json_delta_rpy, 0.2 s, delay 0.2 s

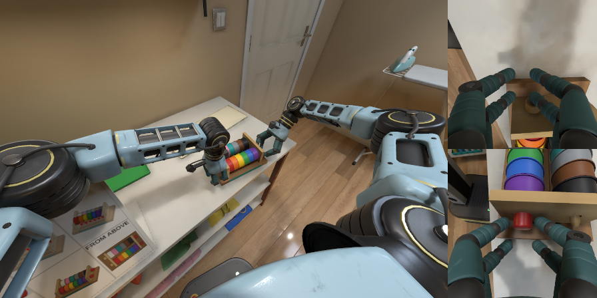R 453 -373 822, -8 64 -76, 99 13 0, 31, tips 18 -24 131, 19 23 131, -19 22 131, -19 -22 131. L 416 -131 833, 7 0 -100, 99 8 7, 18, tips 19 17 130, 19 -17 131, -19 -17 131, -19 18 131. Base. Camera 126 -36 1310, 62 -28 -74, -41 -91 0

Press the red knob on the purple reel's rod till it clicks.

{"right": {"position": {"x": 0.8, "y": -9.3, "z": -1.1}, "rotation": {"roll": 0.0, "pitch": 0.0, "yaw": -1.4}, "grip": 0.27}}
